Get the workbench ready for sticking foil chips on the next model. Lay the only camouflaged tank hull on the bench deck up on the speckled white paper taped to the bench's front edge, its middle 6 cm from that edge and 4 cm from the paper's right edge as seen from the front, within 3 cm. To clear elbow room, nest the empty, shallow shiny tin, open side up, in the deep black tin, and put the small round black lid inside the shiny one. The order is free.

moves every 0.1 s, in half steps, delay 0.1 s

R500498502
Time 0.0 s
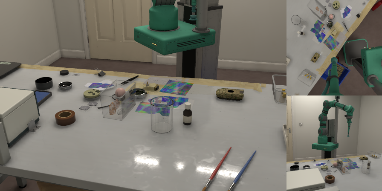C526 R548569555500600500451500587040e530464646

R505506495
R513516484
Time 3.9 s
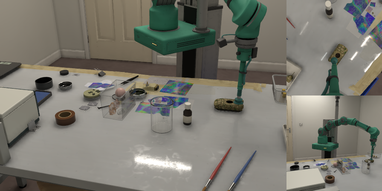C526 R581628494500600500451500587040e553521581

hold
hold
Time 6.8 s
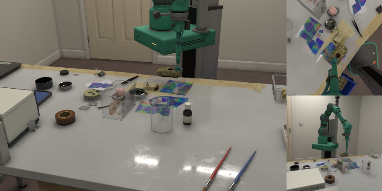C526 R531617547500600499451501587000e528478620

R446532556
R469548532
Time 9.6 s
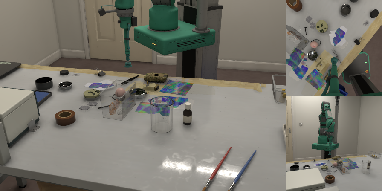C526 R477614554501600500451500587040e505478623

R394498488
R394500488
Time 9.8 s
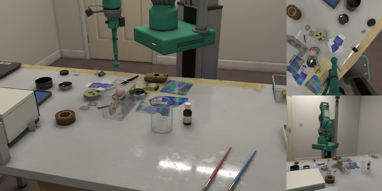C526 R468614553501600500451500587040e502480622

R394504488
R394508490
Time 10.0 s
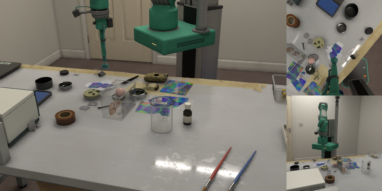C526 R457614552501600500451500587040e497482619

R394508488
R396508489
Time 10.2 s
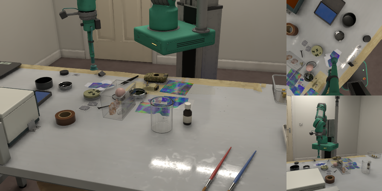C526 R445615550501600500451500587040e490486617

R400512490
R404518490
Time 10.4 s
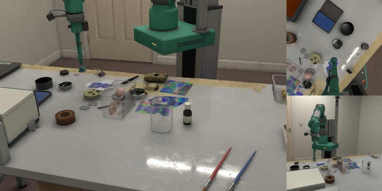C526 R434617549501600500451500587040e484491614

R428524493
R460530496
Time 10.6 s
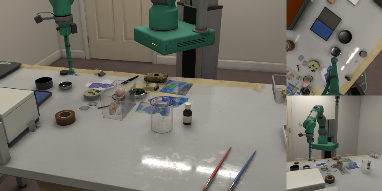C526 R423619548501600500451500587040e478496612

R484520499
hold
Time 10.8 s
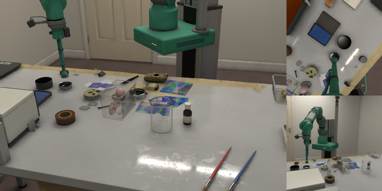C526 R418622547501600500451500587040e474500610

hold
hold
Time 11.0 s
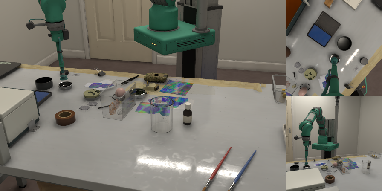C526 R417623547500600500451500587040e474501610

hold
hold
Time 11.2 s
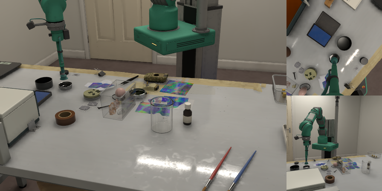C526 R417623547500600500451500587040e474501610

hold
R504498501
hold
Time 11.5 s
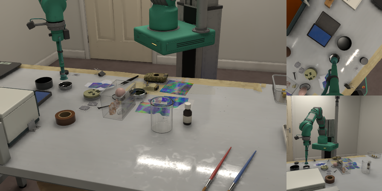C526 R417623547500600500451500587040e474501610

hold
R500496502
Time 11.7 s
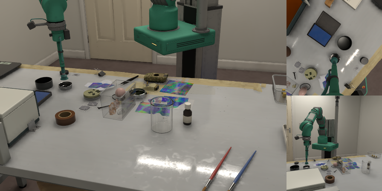C526 R418623547500600500451500587040e474501610

hold
R500502502
R499520504
R499538504
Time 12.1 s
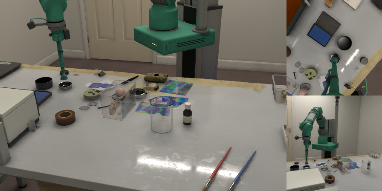C526 R418624547500600500451500587040e474501610

R501544504
R502538502
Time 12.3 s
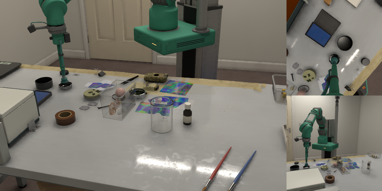C526 R417629547500600500451500587040e473504609

R502526502
R500512502
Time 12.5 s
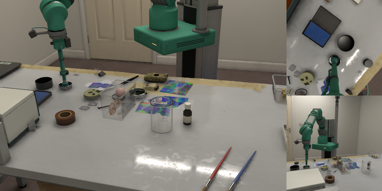C526 R418633548500600500451500587040e472505608

hold
R502500502
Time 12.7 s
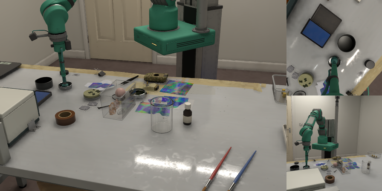C526 R417634547500600500451500587040e472506608

R502500502500500500460
hold
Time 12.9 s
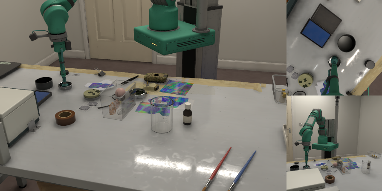C526 R417634547500600500451500587040e472506608

hold
hold
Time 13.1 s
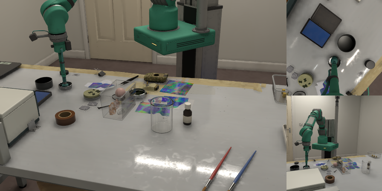C526 R417634548500600500451500587000e472506608

hold
hold
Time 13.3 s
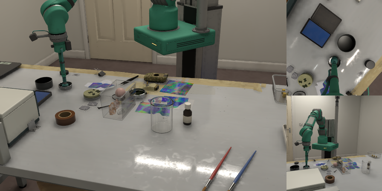C526 R418634548500600500451500587000e472506608

hold
hold
hold
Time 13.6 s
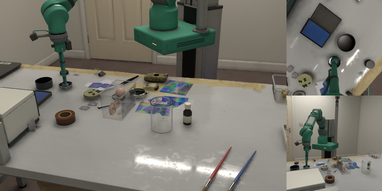C526 R418634548500600500451500587000e472506608

hold
R496500497
hold
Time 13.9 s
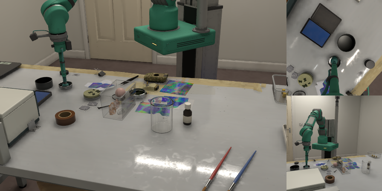C526 R418634548500600500451500587000e472506608

hold
hold
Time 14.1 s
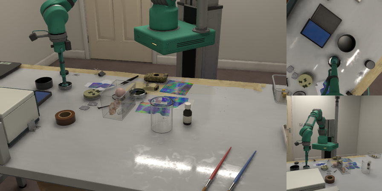C526 R417634547500600500451500587000e472507608

R500482502
R500464502
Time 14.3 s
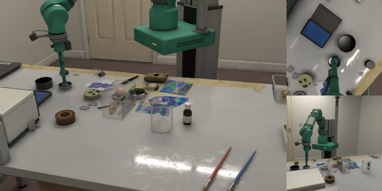C526 R417633548500600500451500587000e472506608

R498450500
R494448501
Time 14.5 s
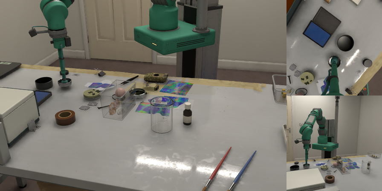C526 R417629548500600500451500587000e473504609

R466454505
R436464511
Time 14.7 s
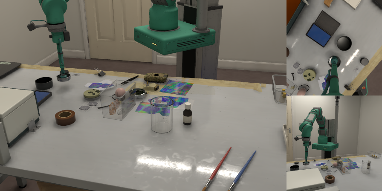C526 R416624548500600500451500587000e474502610

R413484515
R405502517
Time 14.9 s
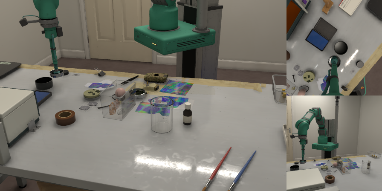C526 R405620550500600500451500587000e468505611

R426518513
R456522507
